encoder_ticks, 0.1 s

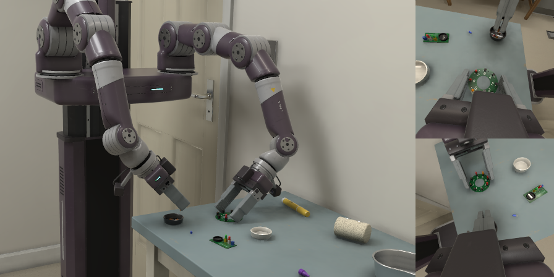R joints -2 44 70 42 79 42 -144, 483 -28 50, 16 66 -73, 97 -24 0, 4. L joints 8 88 0 68 -121 -55 29, 507 95 18, -5 -71 -70, -100 7 0, 69. Torso joints 806. Camera 1624 -692 493, -82 53 -21, 53 85 4
2024,2547,2844,2523,2942,2523,415,4,2140,3046,2044,2827,669,1424,2381,69,806

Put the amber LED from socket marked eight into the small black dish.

2053,2546,2849,2528,2922,2532,403,0,2139,3047,2044,2825,669,1425,2381,66,806
